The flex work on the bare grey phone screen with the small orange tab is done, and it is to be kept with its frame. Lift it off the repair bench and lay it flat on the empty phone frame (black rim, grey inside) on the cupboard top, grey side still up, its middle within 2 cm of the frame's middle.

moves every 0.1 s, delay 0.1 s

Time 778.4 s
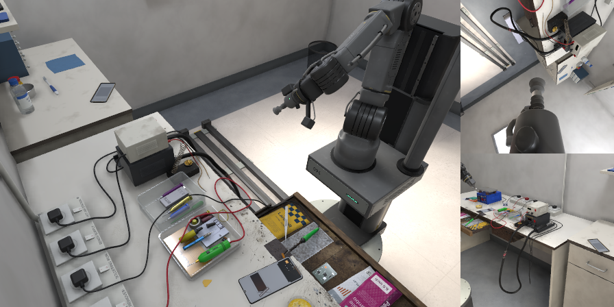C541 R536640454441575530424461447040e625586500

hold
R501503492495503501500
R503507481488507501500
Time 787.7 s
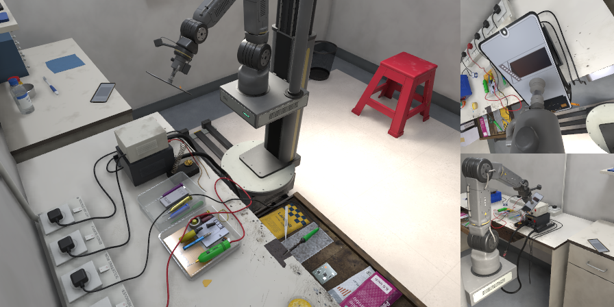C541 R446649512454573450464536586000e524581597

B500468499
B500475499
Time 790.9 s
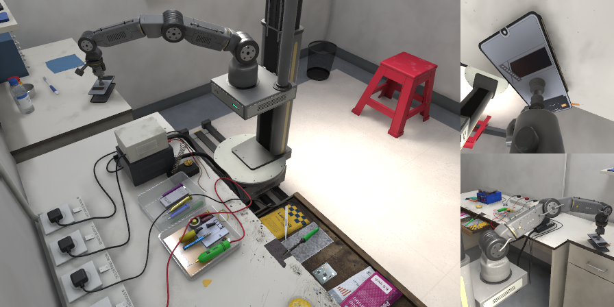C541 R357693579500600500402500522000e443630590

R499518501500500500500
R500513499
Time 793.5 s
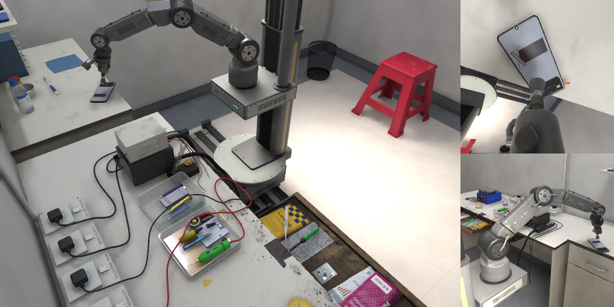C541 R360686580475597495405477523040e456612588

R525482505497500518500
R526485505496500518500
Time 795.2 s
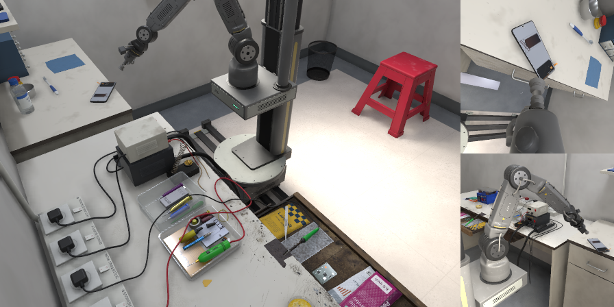C541 R381674584431571486428436527040e485588603

done
